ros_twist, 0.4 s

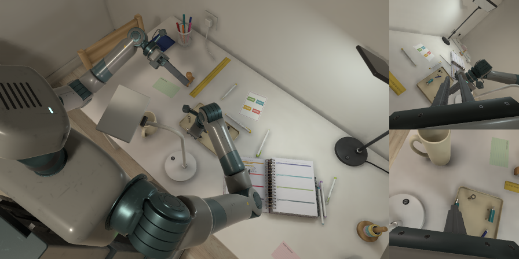R 487 -57 31, 0 31 -95, 100 0 0, 0. L 591 40 222, -8 -92 -37, -54 -28 80, 26. Base. Camera 61 -329 1120, 37 22 -90, 53 -85 1

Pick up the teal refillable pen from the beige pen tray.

right_twist: {linear: {x: 0.016, y: -0.001, z: 0.002}, angular: {x: 0.00, y: 0.00, z: 0.00}}
right_gripper: {position: 0.000}
left_twist: {linear: {x: 0.000, y: 0.000, z: 0.000}, angular: {x: 0.00, y: 0.00, z: 0.00}}
left_gripper: {position: 0.026}
cmd_vel: {linear: {x: 0.000, y: 0.000}, angular: {z: 0.000}}
